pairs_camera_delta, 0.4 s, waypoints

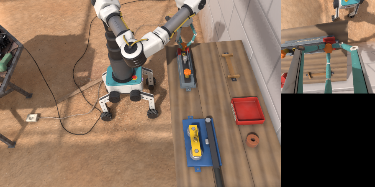R 233 -268 1321, 11 60 80, 61 -67 42, 28, tips 0 -19 198, 18 11 198, -19 12 199. Base. Camera 1865, -11 -59 -80

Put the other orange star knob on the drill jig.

position x=+0 y=-1 z=-1 rotation rx=-0.2 ry=-1.4 rz=-1.7 grip=-28 thumb thumb_x=+0 thumb_y=+7 thumb_z=-2 index index_x=-13 index_y=-5 index_z=-4 middle middle_x=+13 middle_y=-7 middle_z=-4 | base forward=+0 left=+0 turn_left=+0.0
